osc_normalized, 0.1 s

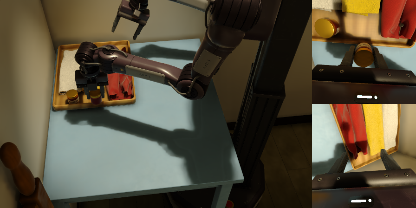R 446 -118 191, 41 11 -91, 90 15 42, 78. L 511 123 76, 1 -6 -100, -96 -27 0, 42. Base. Camera 145 962 1039, 11 -65 -75, -99 -16 0

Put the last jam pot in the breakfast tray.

[0.000, 0.000, 0.000, 0.000, 0.000, 0.000, -0.42, 0.053, -0.073, -0.021, 0.000, 0.000, 0.000, 0.29, 0.000, 0.000, 0.000]
